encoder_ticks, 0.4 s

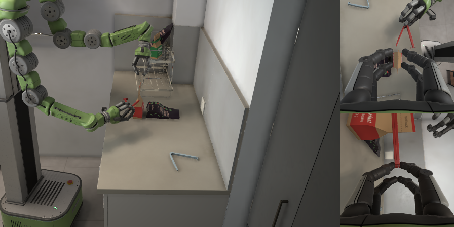R joints 3 5 -5 76 118 -61 -91, 592 -28 143, 67 74 1, -1 -1 100, 5, tips 18 -10 146, 18 11 147, -18 6 144, -18 -6 144. L joints 8 17 63 31 88 -143 65, 605 151 286, 4 -48 -87, -100 -9 1, 18, tips 18 17 147, 18 -17 147, -18 -17 146, -18 17 147. Torso joints 843. Base. Camera 946 -1687 1086, -7 87 -49, 99 13 9
2081,2109,1996,2914,3389,1350,1015,5,18,-10,146,18,11,147,-18,6,144,-18,-6,144,2142,2247,2769,2399,3045,417,2786,18,18,17,147,18,-17,147,-18,-17,146,-18,17,147,843,0,0,2048

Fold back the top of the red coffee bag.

2079,2101,1999,2924,3375,1350,1027,0,18,-1,143,18,-3,141,-18,1,141,-18,0,141,2144,2231,2778,2406,3054,415,2776,19,18,17,147,18,-17,147,-18,-17,147,-18,17,147,843,0,0,2048
